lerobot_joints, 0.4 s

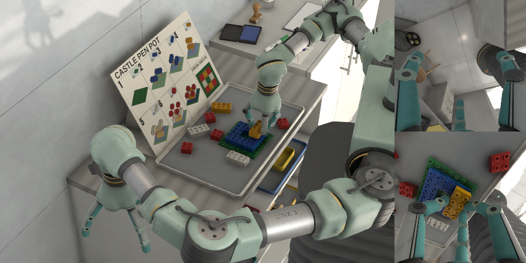R joints 80 66 -99 126 -135 92 49, 384 -315 865, 6 -1 -100, -97 24 -6, 24, tips 0 -32 147, 11 11 143, -8 11 143. L joints 99 47 -87 82 -129 124 -98, 552 329 1058, 0 0 -100, 0 -100 0, 142, tips 0 82 147, 71 -41 147, -71 -41 147. Torso joints 379. Base. Camera 88 1199 2171, 24 -72 -65, -95 -31 0
{"right_j1.pos": 79.8, "right_j2.pos": 65.6, "right_j3.pos": -98.7, "right_j4.pos": 126.3, "right_j5.pos": -135.5, "right_j6.pos": 92.3, "right_j7.pos": 49.5, "right_grip.pos": 17, "right_thumb_x.pos": 0.0, "right_thumb_y.pos": -31.6, "right_thumb_z.pos": 147.0, "right_index_x.pos": 11.3, "right_index_y.pos": 10.6, "right_index_z.pos": 143.2, "right_middle_x.pos": -7.9, "right_middle_y.pos": 10.8, "right_middle_z.pos": 142.8, "left_j1.pos": 98.9, "left_j2.pos": 47.0, "left_j3.pos": -87.2, "left_j4.pos": 81.9, "left_j5.pos": -128.6, "left_j6.pos": 124.2, "left_j7.pos": -97.9, "left_grip.pos": 100, "left_thumb_x.pos": 0.0, "left_thumb_y.pos": 82.0, "left_thumb_z.pos": 146.6, "left_index_x.pos": 71.1, "left_index_y.pos": -41.1, "left_index_z.pos": 146.5, "left_middle_x.pos": -71.1, "left_middle_y.pos": -41.0, "left_middle_z.pos": 146.5, "t1.pos": 378.9, "forward.pos": 0.0, "left.pos": 0.0, "turn_left.pos": 0.0}

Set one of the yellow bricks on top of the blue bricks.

{"right_j1.pos": 78.8, "right_j2.pos": 65.3, "right_j3.pos": -98.8, "right_j4.pos": 126.8, "right_j5.pos": -137.6, "right_j6.pos": 92.1, "right_j7.pos": 52.3, "right_grip.pos": 7, "right_thumb_x.pos": 0.0, "right_thumb_y.pos": -17.0, "right_thumb_z.pos": 142.5, "right_index_x.pos": 10.5, "right_index_y.pos": 3.3, "right_index_z.pos": 141.4, "right_middle_x.pos": -7.3, "right_middle_y.pos": 0.4, "right_middle_z.pos": 139.9, "left_j1.pos": 98.9, "left_j2.pos": 47.1, "left_j3.pos": -87.2, "left_j4.pos": 82.0, "left_j5.pos": -128.6, "left_j6.pos": 124.2, "left_j7.pos": -97.8, "left_grip.pos": 100, "left_thumb_x.pos": 0.0, "left_thumb_y.pos": 82.0, "left_thumb_z.pos": 146.6, "left_index_x.pos": 71.1, "left_index_y.pos": -41.1, "left_index_z.pos": 146.5, "left_middle_x.pos": -71.1, "left_middle_y.pos": -41.0, "left_middle_z.pos": 146.5, "t1.pos": 378.9, "forward.pos": 0.1, "left.pos": 0.1, "turn_left.pos": 0.0}
